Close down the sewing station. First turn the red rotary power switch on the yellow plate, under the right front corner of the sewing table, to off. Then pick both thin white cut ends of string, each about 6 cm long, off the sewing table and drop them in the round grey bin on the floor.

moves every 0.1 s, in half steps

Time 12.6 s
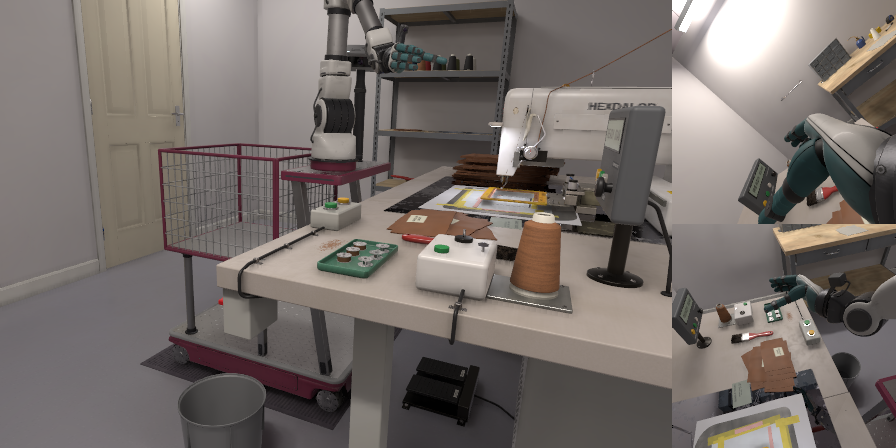C514 R552468524576518437436499423096t515488623i521606624m504606625r487607622e497397638

R499500503t500501500i500499500m500499500r500499500
R487510494504504499500t500512501i500488501m500488500r500488500
R469524483510510499500t500512501i500486501
R449538469516516499500t500514501i500487500m500488500r500489500
R433550460523520499500t500513500i500488500m500488500r500488500
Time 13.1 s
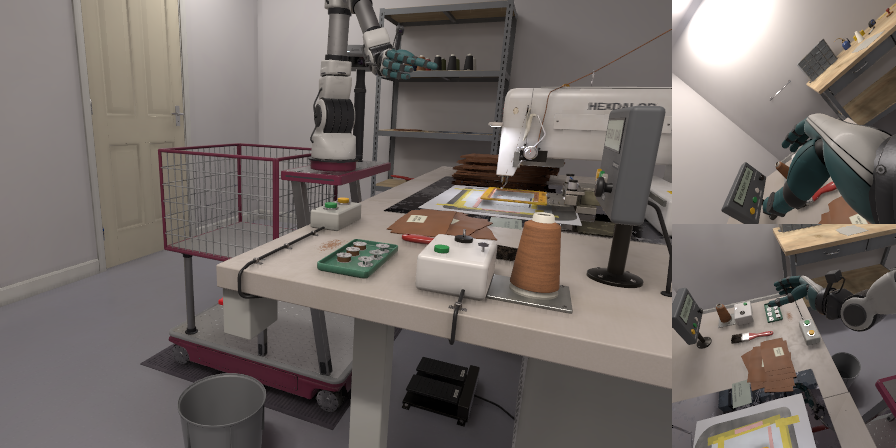C514 R545474519570523433430506429073t515503625i521589625m504592625r488593622e498398635

R423560455527524497500t500513500i500488500m500488500r500488500
R421560460527524497500t500512500i500489500m500488500r500489500
R418560465526524495500t500504500i500495500m500495500r500495500
R417560469525524493500t500502500i500497500m500495500r500495500
R416562472527526493500t500498500i500499500m500499500r500496500
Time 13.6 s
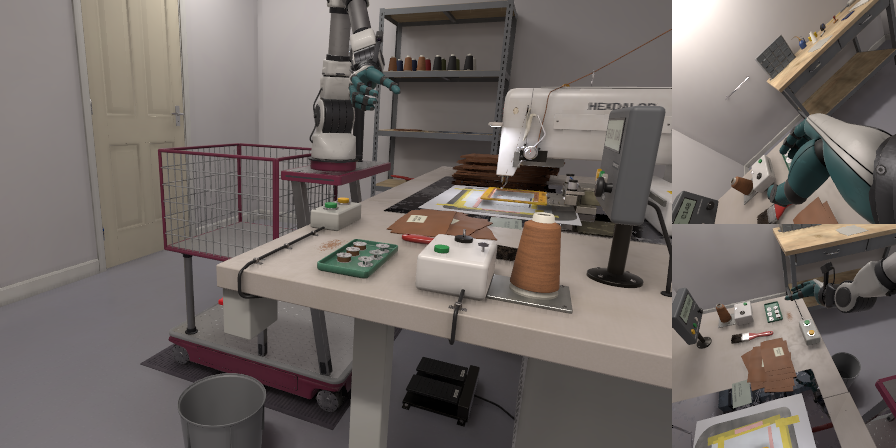C514 R523491507556538427417525449048t515515625i521577625m504578625r488579622e500399625

R415566474528526490500t501511498i500493499m500496499
R416564478526524489500t500501500i500499500m500499500
R413564481527524486500t501514498i500492499m500494499
R413564481526526485500t499497500i500503500m500499500
R411568482526526483500t499496500m500501500
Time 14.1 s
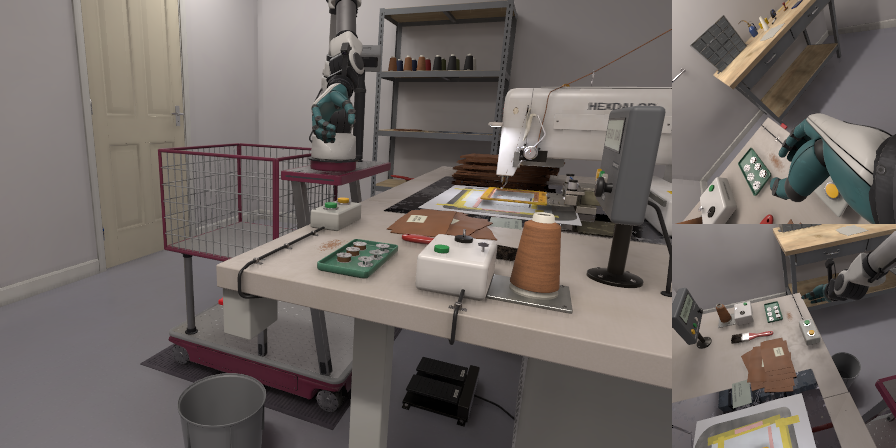C514 R500509501545550426413545478037t515522624i521573625m504574625r488577622e500401611

R414566483523524481500
R411566482524524477500
R414566479521524474500
R412568473518524473500
R411566467517522471500
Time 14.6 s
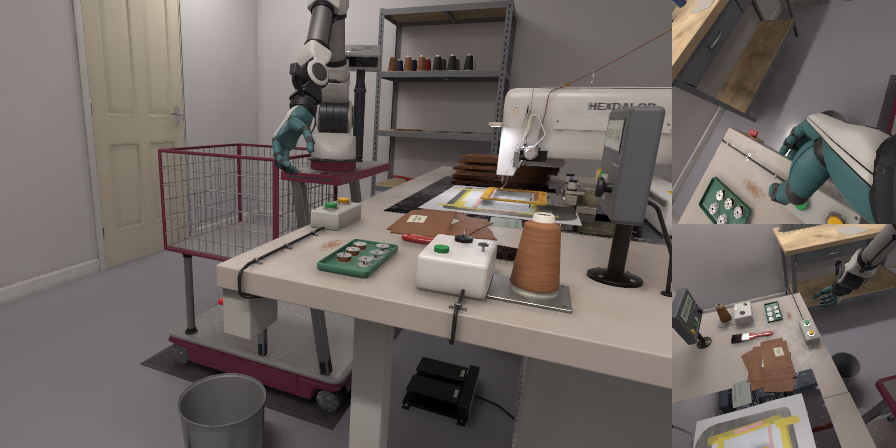C514 R477527494541555427425565507044t515517624i521576625m504576625r488577622e492408593

R415562462513518470500
R417562457509516471500
R421558449507512470500e423556436
R425558441502510470500
R429556436500506470500
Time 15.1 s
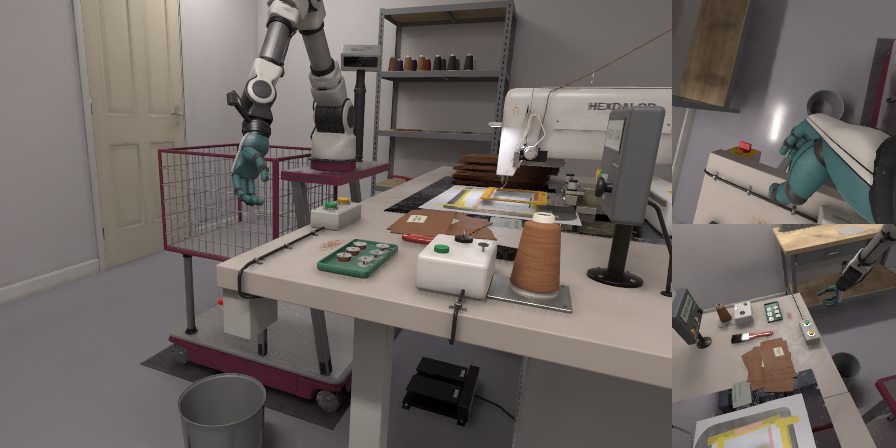C514 R457543479546548425447582520044t515517624i521576625m504576625r488577622e471422575

R432558430497502472500
R439560428495498472500
R442564425495496472500
R451566424493492473500
R458572426490488472500
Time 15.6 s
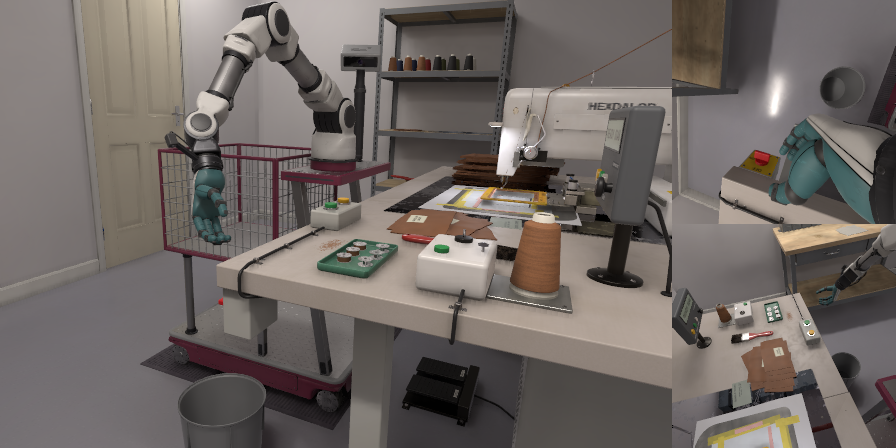C514 R443559459560532426469594515044t515517624i521576625m504576625r488577622e451448561

R464580426490482470500
R472588436488478470500
R479594450487476468500
R485594469488476470500
R488584489489478474500
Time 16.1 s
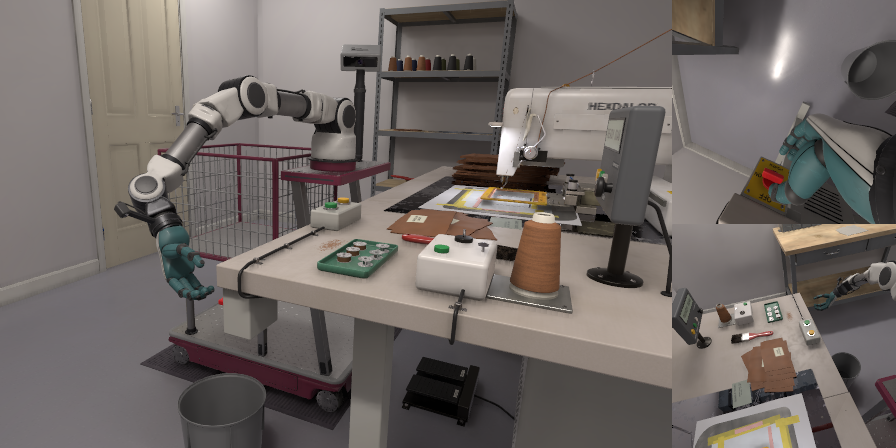C514 R437581446579507439494600503044t515517624i521576625m504576625r488577622e437494551

R495558504492484482500
R498530507495492491500
hold
hold
hold
R524496490t500505500i500496500m500496500r500495500
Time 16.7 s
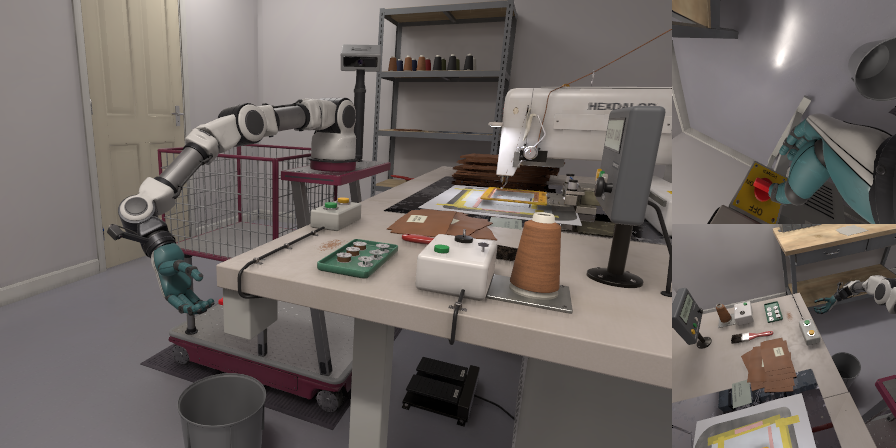C514 R437586446583500443500600500044t515517624i521576625m504576625r488577622e436511551

R543492479
R550492474i500496500m500496500r500495500
R540492480t500503500i500496500m500496500r500495500
R533494485t500503500m500496500r500495500
R524494490i500496500m500496500r500494500
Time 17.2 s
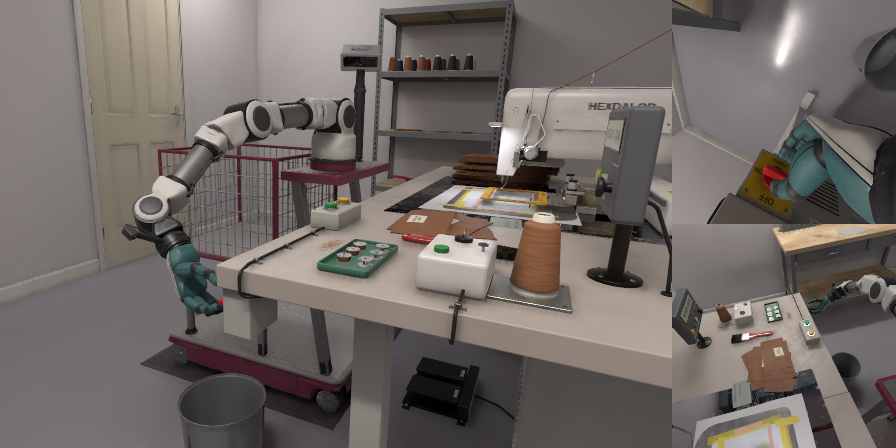C514 R447585441582500443500600500032t515523624i521570625m504570625r488568622e441509548

R513498495t500503500i500497500m500496500r500494500
Rt500503500i500497500m500496500r500494500
Rt500503500i500497500m500496500r500494500
Rt500503500i500497500m500496500r500494500
Rt500504500i500497500m500496500r500494500
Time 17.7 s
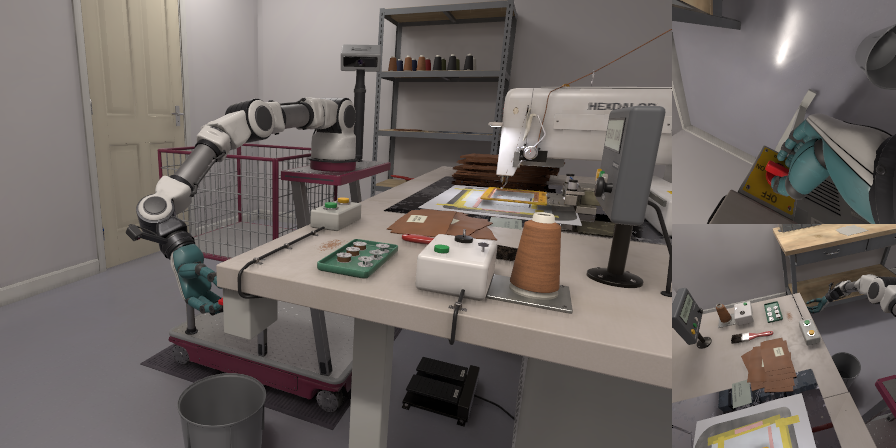C514 R449584440582500443500600500022t515527624i521565625m504564625r488559622e442509547

Ri500497500m500496500r500494500
Rt500504500i500497500m500496500r500499499
Rt500504500i500496500m500498500
Rt500504500i500496500m500501500
R499498503496500501500t500504500i500496500
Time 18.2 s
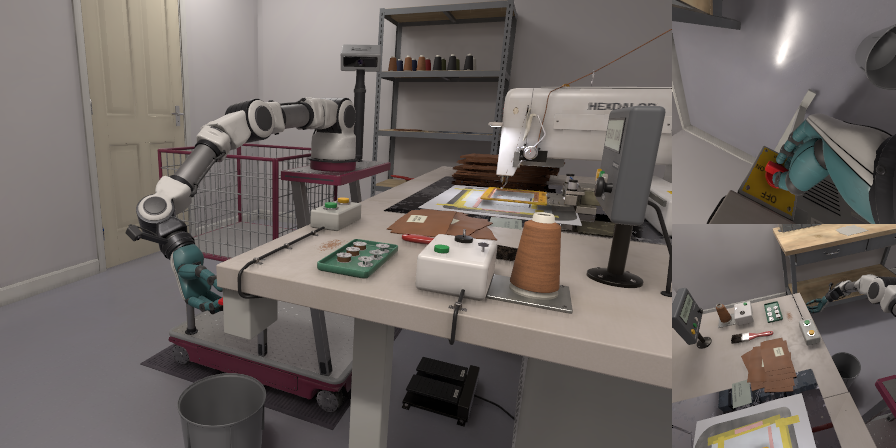C514 R449585440583500443500600500012t515533624i521559625m504561626r487556621e442509547

R499498503476498510500t500504500i500496500
R498500501454494520500t500504500i500496500
R498500501433492532500t500504500i500496500
R500500500417490541500t500504500i500501500
R501498502412492545500t500504500
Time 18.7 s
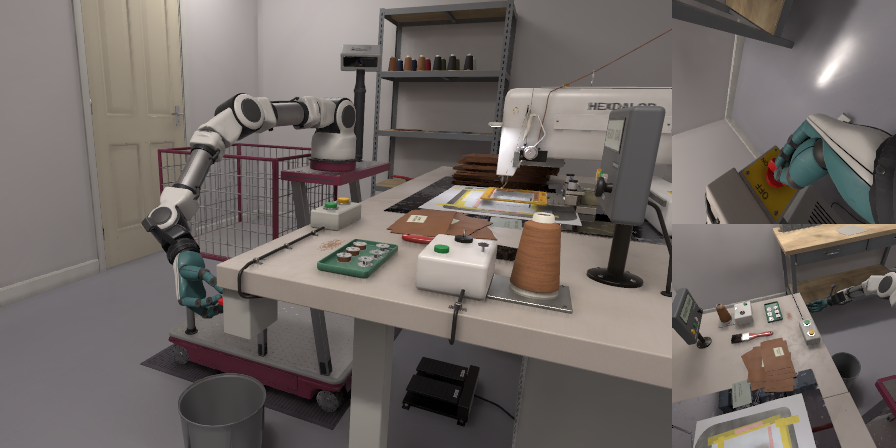C514 R449584440587494450481587455004t515539624i521554625m504562625r487557621e432507554

R500498500411492548500t500504500
R500498500411494548500t500502499i500498500m500499500
R501498502408496551500t501514494i500490497m500494498r500499500
R501496504413498549500t503528485i499482493m500490496r501497499
R501494502420500544500t506537477i498477488m501486494r501495498
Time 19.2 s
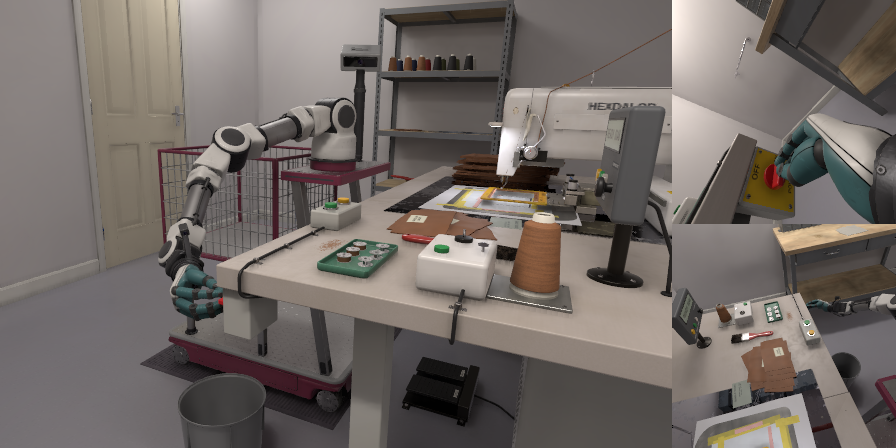C514 R449585440592498460461515409000t514547622i522553625m503560625r488555621e425531564

R499494503446500527500
Rt507524484r500497499
R497492503494500500500t507523484
Rm502488494
Rr500499500
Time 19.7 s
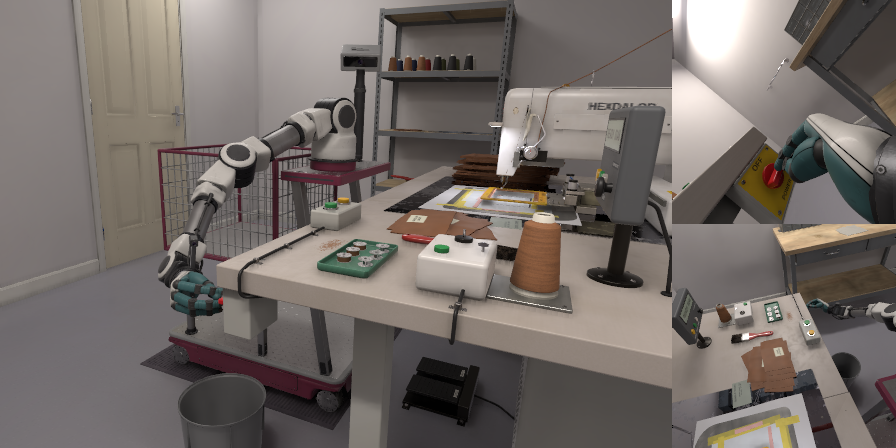C514 R450585440592501460461488409000t513556618i521547622m503559625r488551619e429540564

Rt507521486i498485492m502489494
Rt504509493i500495498m501495497r499506502
Rt502481504i502514504m501509500r499518503
Rt501461505i503529504m501519500r500522502
Rt501461506i502526504m501517501r500522500
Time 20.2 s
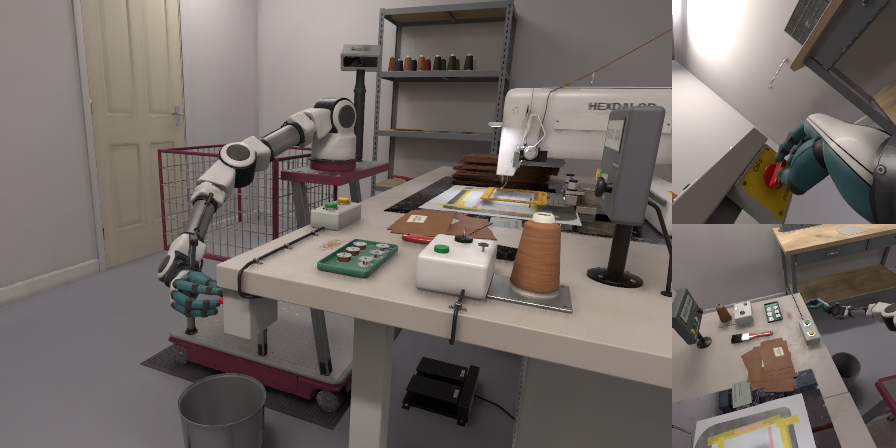C514 R449583440592500460460488409024t514531623i524568627m503571625r488570622e429539564

Rt500473502i500520501m502518501r500514500
Rt500489500i498509499m501507500
Rr500503500
Ri498501499m500499500
Rt501500501
hold
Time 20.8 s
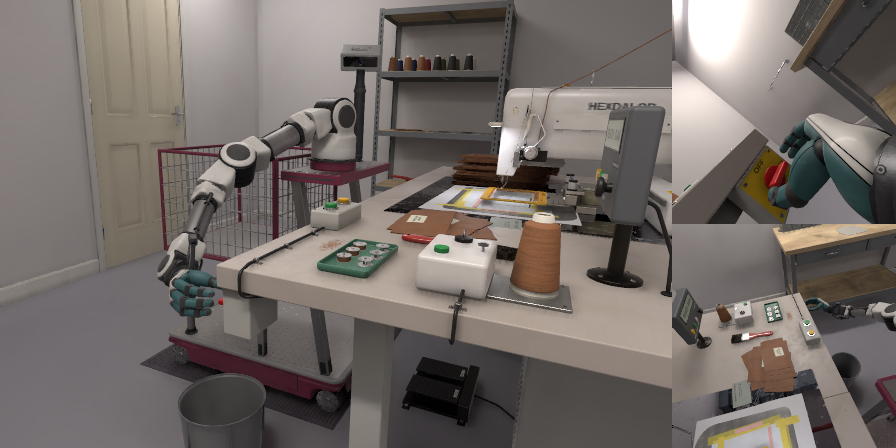C514 R449584440592500460460488409052t514513624i521580626m504580625r487581622e429539564

Rt501500501
R497500503
R479498513
R454494526
R438490536
R436490537
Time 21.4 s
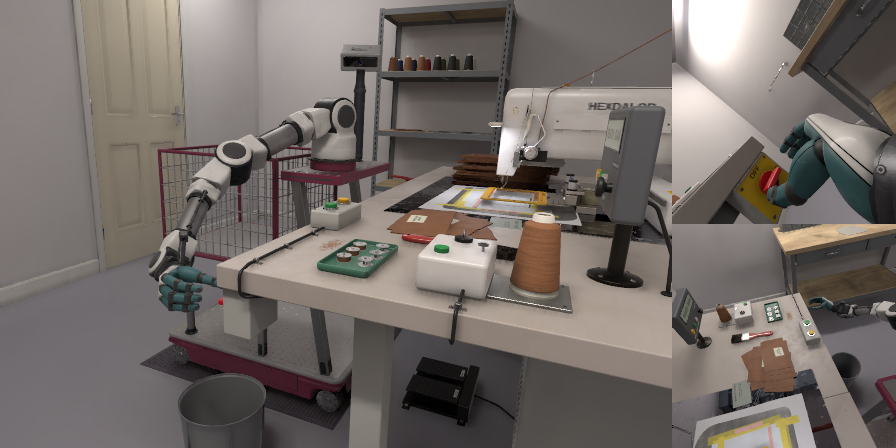C514 R441583444592500460460488409052t515513624i521580626m504580625r487581622e425538567

R458494525
R484498510
hold
hold
hold
hold
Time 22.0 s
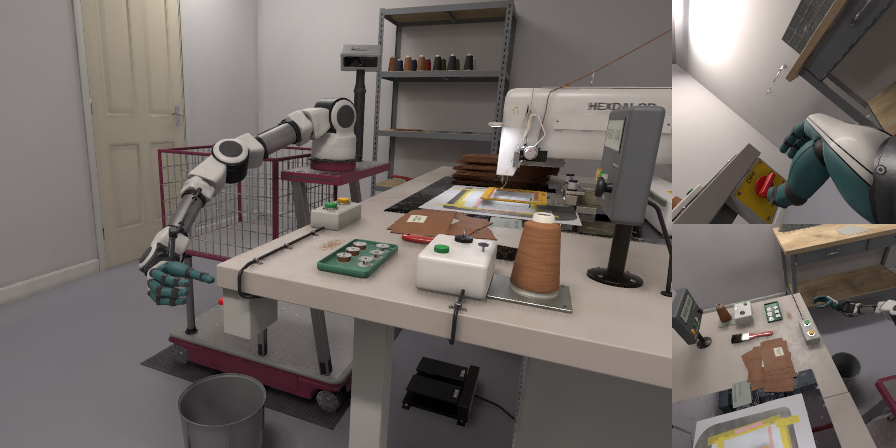C514 R436582447592500460460488409052t515513624i521580626m504580625r487581622e423537569

R499500504
hold
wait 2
Ri499501500
Rt500495501i498507501m500490496r500495499
Rt500486501i496516500m500475482r500480490
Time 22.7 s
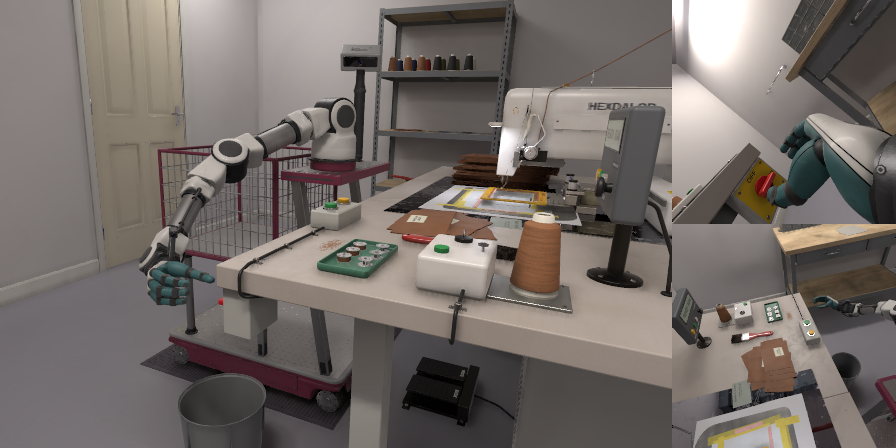C514 R436582447592500460460488409053t515512625i520583626m504577624r487580621e422537569

Rt500479499i495521498m501468464r502462469
Rt501481498i496517497m502476461r503467454
Rm502490471r502483462
Rr501497480
Rm500500494r500499493
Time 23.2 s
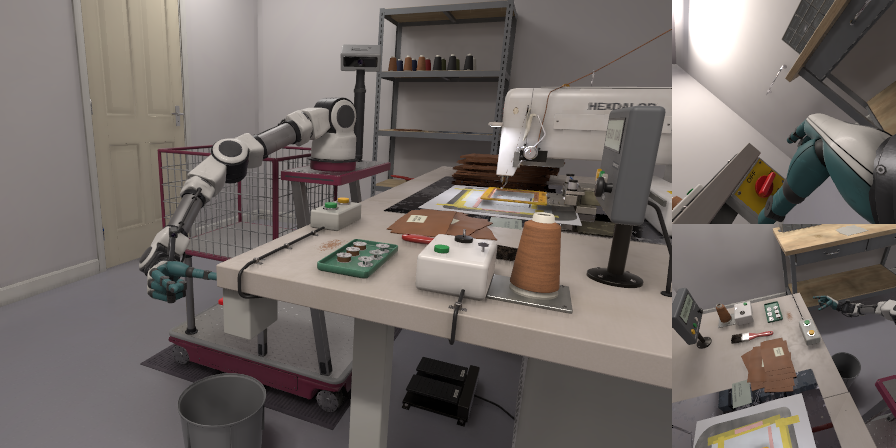C514 R436582447592500460460488409071t515488623i515606624m506543577r490540571e422537569

Rr500501495
hold
Ri502500500m500501509r500500502
Ri504500500m499512532r500499521
Ri505501500m498533545r498523548
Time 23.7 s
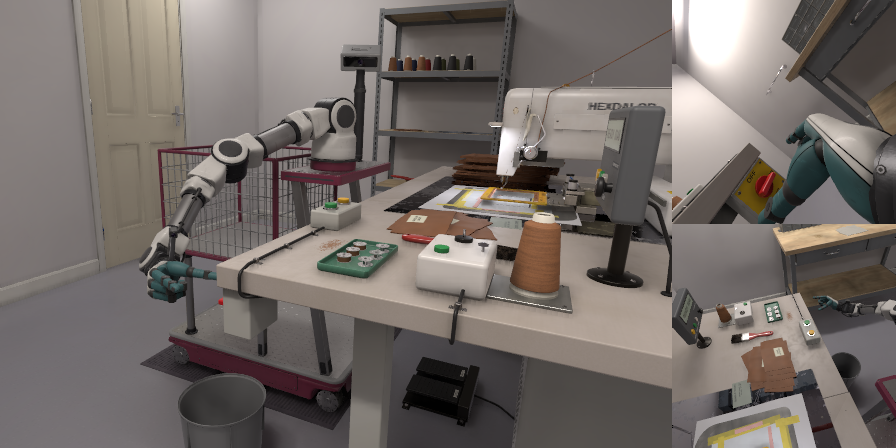C514 R436582447592500460461488409071t515488623i517603625m506545589r490538574e422537569

Rm499553537r496559549
Ri502503499m499547517r498559529
hold
Rm500513499r501517498
hold
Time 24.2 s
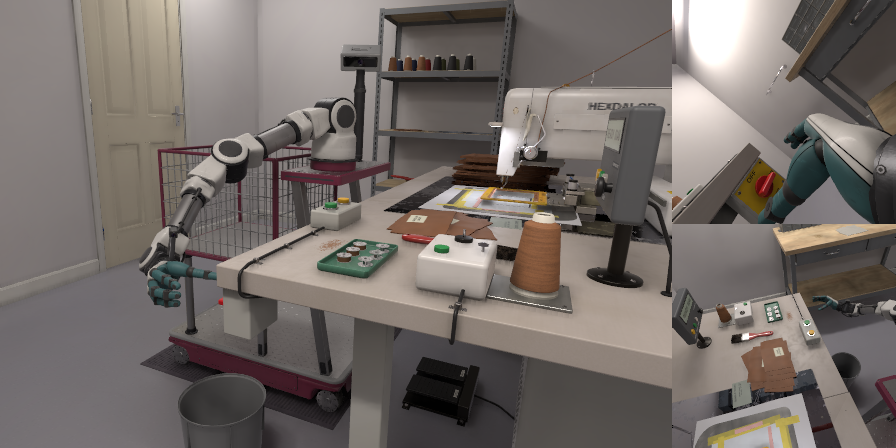C514 R436582447592500460461488409096t515488623i521603625m504603625r487602623e422537569

Rm500503500
hold
hold
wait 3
R502502499531500481500t500506501i500498500m500496500r500497500
R506504498565500463500t500517501i500489500m500488500r500488500
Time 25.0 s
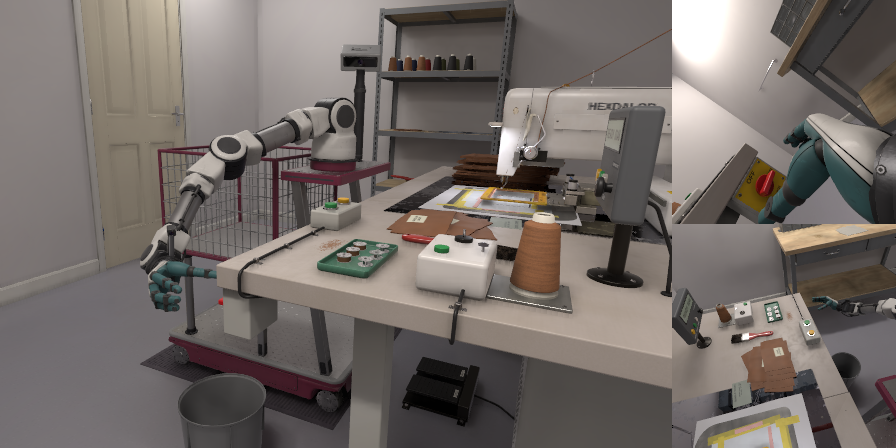C514 R436582447592497460460505408095t516492624i521600626m504604625r488604622e421535569

R508504497585502452500i500491500m500488500
R509508497592504447500t499513500i500493499m500488500r500489500
R511508494592506449500t499514500i500492499m500488500r500489500
R511506494593508451500t500515500i500490500m500488500r500489500
R511506494594508453500t500513500i500489500m500488500r500489500
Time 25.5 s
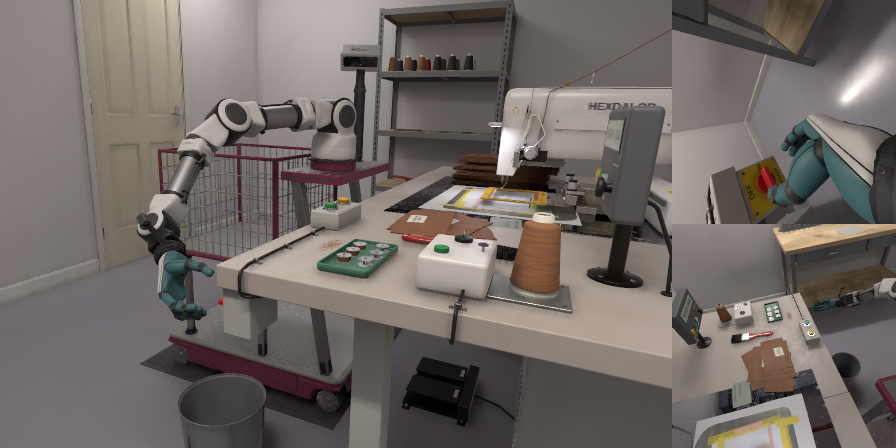C514 R439585445586492450479584450051t515517624i521583626m504583625r488584622e424510560

R511504494593510455500t500510500i500488500m500488500r500488500
R513504494577508465500t500507500i500488500m500488500r500488500
R511502496555506475500t500501500i500494500m500495500r500495500
R519502493531502485500i500498500r500495500
R528500490t501508498i500494499m500497499
